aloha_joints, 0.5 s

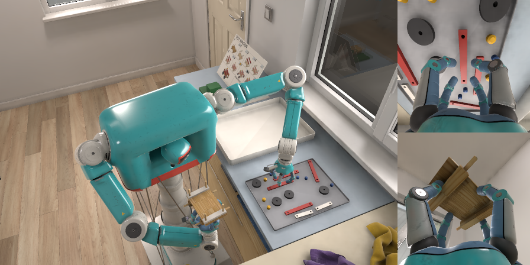R joints 43 1 -65 59 39 104 118, 384 0 303, -1 0 100, 100 0 1, 93, tips 0 -53 123, 39 0 123, 0 53 123, -41 0 124. L joints 51 97 -89 125 -107 51 -98, 279 446 51, 0 0 -100, -81 -58 0, 40, tips 0 27 123, 27 0 123, 0 -27 123, -27 0 123. Torso joints 472. Base. Camera 919 -254 1203, -66 31 -68, 48 88 -6
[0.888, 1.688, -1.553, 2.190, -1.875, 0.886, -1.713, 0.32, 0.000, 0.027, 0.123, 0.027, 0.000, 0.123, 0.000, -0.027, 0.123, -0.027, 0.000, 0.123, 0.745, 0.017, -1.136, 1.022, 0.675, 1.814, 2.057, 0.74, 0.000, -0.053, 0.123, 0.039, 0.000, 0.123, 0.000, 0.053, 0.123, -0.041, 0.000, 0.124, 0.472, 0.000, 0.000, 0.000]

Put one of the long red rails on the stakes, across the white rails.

[0.857, 1.631, -1.562, 2.147, -1.924, 0.874, -1.673, 0.32, 0.000, 0.027, 0.123, 0.027, 0.000, 0.123, 0.000, -0.027, 0.123, -0.027, 0.000, 0.123, 0.746, 0.017, -1.136, 1.022, 0.674, 1.813, 2.057, 0.62, 0.000, -0.012, 0.113, -0.010, 0.003, 0.093, 0.000, -0.001, 0.103, 0.009, 0.003, 0.095, 0.472, 0.000, 0.000, 0.000]
